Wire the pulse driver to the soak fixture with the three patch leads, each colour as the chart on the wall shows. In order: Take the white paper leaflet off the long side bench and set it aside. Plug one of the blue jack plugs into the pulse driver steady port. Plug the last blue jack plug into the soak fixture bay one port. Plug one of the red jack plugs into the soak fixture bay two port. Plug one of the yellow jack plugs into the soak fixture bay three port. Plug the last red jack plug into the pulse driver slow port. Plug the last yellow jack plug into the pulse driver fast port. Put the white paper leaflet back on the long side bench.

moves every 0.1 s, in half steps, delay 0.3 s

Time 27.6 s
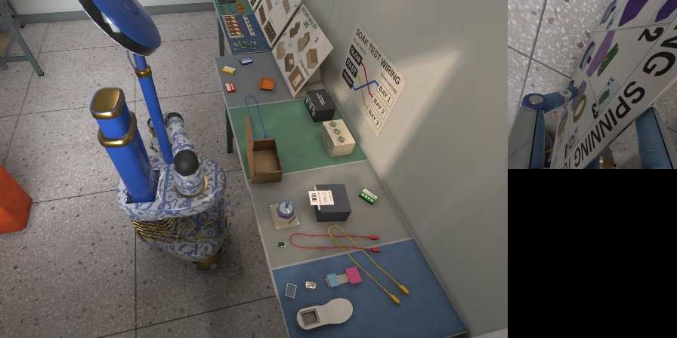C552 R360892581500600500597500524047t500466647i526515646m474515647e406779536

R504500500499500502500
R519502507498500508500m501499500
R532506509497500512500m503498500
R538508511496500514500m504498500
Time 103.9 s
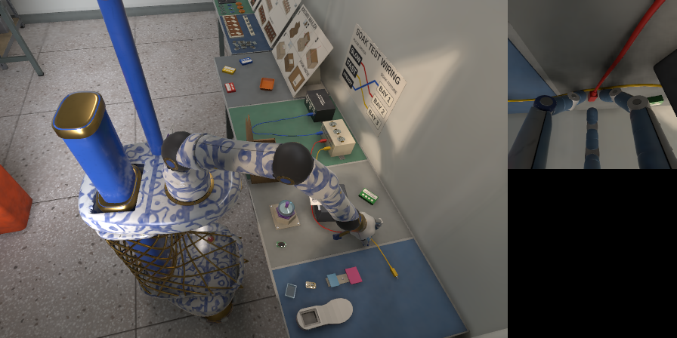C552 R613747373557579524510464593024t500481645i518510646m482510646e527634359

Rt500503501i495497500m504498500
Rt500504500i496498500m504498500
Rt500499500i501500500m504498500
R502498501t500501500i499500500m502499500
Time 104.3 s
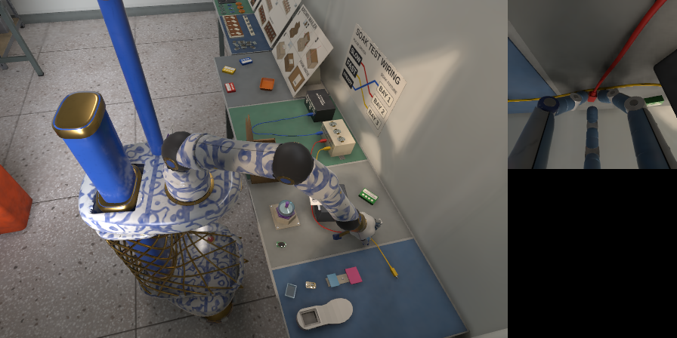C552 R612747373557579524510465593017t500485647i514508647m485509646e526634359

R499482502t500508497i490494495m508496496
R496466500t500515493i482489489m515491490
R495458497t500518490i477486485m520489486
R494462499m514492490
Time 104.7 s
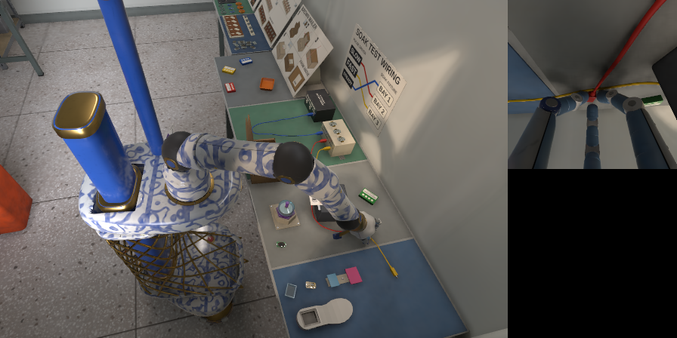C552 R613747374557579524510464593013t500485647i514508647m488507646e527634359

R497476501t500517490m510494493
Rt500511495i489488492m503498499
hold
Rt500498501i503496501m491505506
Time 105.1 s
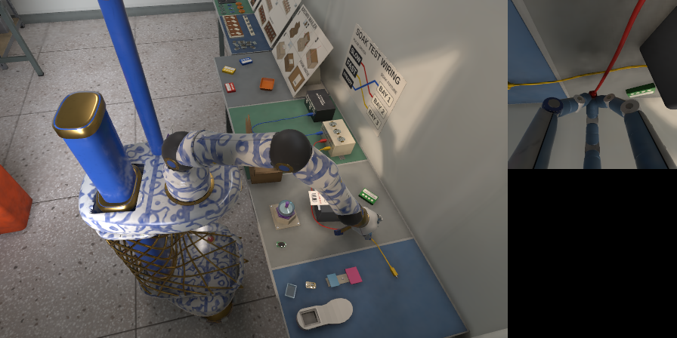C552 R612739374557578524510464593000t500490645i506509645m499500640e525627362

R503500502t500499500i501497500m493504505
R520502509498504499500t500499500i502498500
R537506520497508498500t500499500i502500500
R555508528494512499500t500498500i503501500m498501500
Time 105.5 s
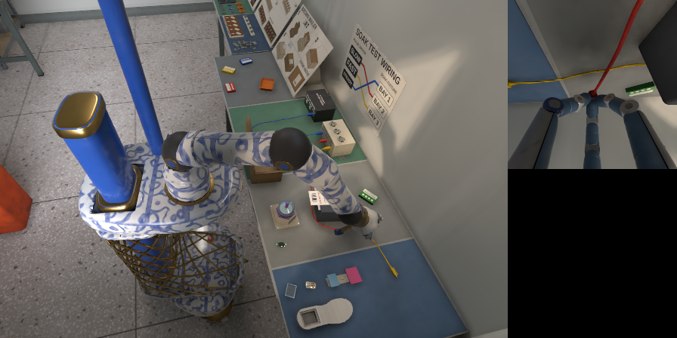C552 R612739374557579524510464593000t500489646i507509646m498501641e524626363

R565508532494516499500t500495500i505502500m496503500
R558506532494514499500t500492501i508504501m491505501
R545504522494510499500
R526500511497506498500i505502500m494504501
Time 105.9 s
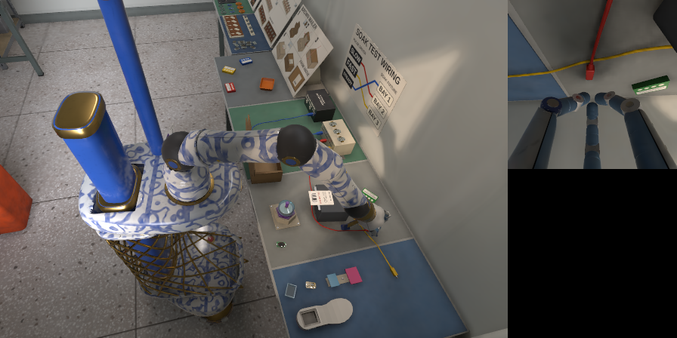C552 R619740377559579519515466593007t500487646i510507646m492505645e528629368

Rm497502501
hold
hold
Rm499500500
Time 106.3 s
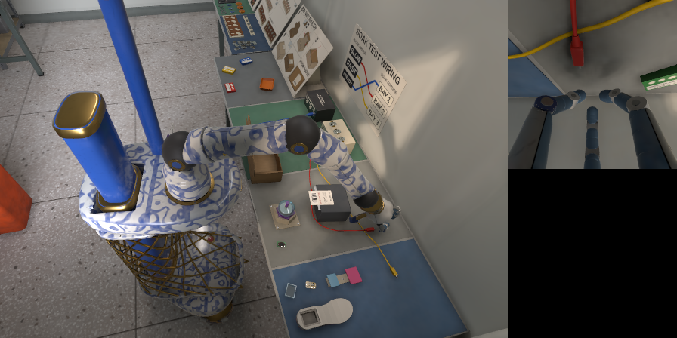C552 R629741382560579512521469593024t500480647i518511647m483510646e533634381

R500500500
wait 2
R480500491501498503500
R460498481504496505500
R449498477506494506500
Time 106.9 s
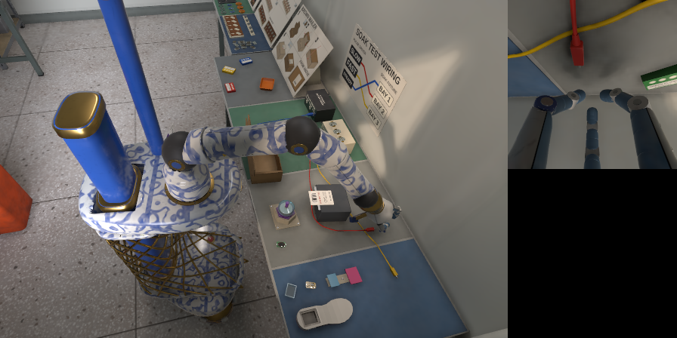C552 R629741382561579512521469593026t500479647i518511646m482510647e533634381

R445500475505494508500
R449500477503494506500e480478463
R457500479504496505500e483482466
R473500486
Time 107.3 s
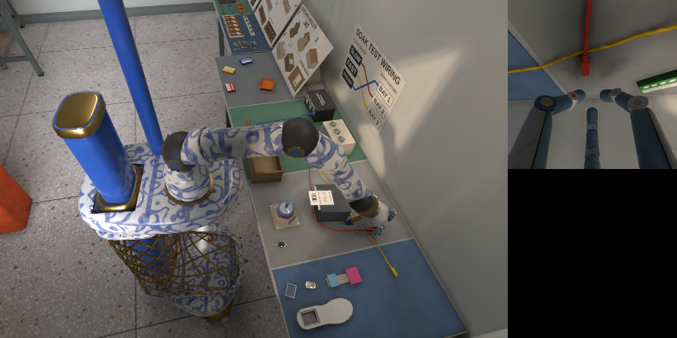C552 R622741378558580515520468593026t500479647i518511646m482510647e531631375

hold
hold
hold
hold
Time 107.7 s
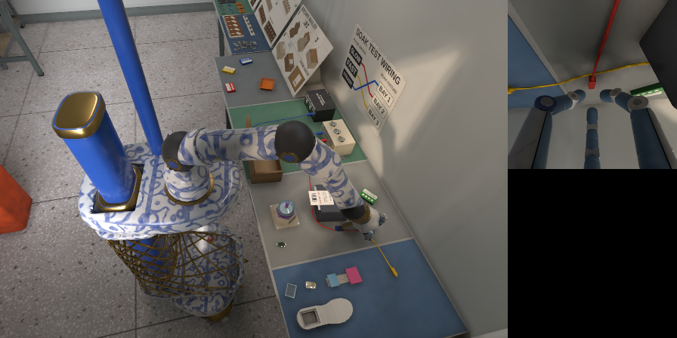C552 R613741374555581519519466592026t500479647i518511646m482510647e527627369

hold
R502516501499498502500
R503532502499496502500
R503534502
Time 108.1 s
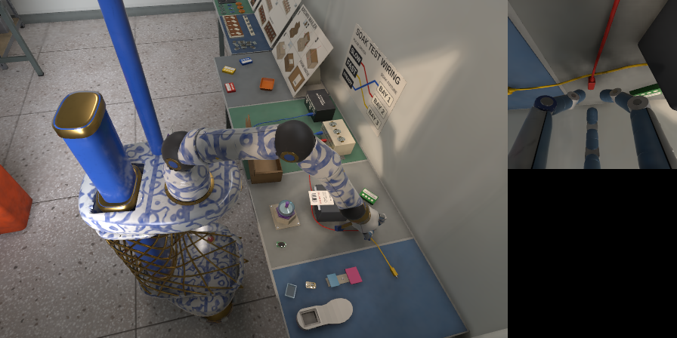C552 R613741374555581519519466592026t500479647i518511646m482510647e527627369

R501526498
hold
R499506502
Rt500498500
